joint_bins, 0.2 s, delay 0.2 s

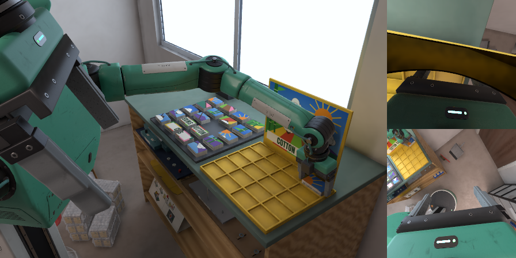R joints -1 122 45 114 -47 87 -151, 408 -299 520, 35 19 -92, 30 -95 -8, 110. L joints 89 25 -107 59 -92 71 -104, 781 245 34, 14 11 -98, 64 -77 0, 88. Torso joints 612. Base. Camera 537 -505 673, -16 84 -51, 99 15 -5

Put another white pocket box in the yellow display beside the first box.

128 128 128 128 128 128 128 255 129 128 128 129 128 130 128 209 128 128 128 128
